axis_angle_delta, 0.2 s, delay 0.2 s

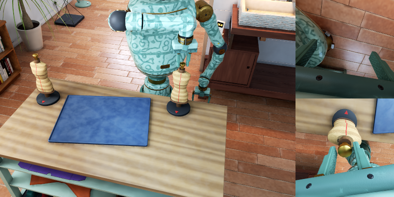R 427 -12 1131, 0 0 -100, -16 -99 0, 35. L 12 359 462, 0 0 -100, 47 88 0, 110. Base. Camera 1453 -477 1862, -73 21 -65, 27 96 0

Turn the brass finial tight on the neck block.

right position: 0.0 -0.1 0.0; rotation: 0.01 0.00 1.00 54.3
left position: 0.0 0.0 0.0
base: 0.0 0.0 0.0
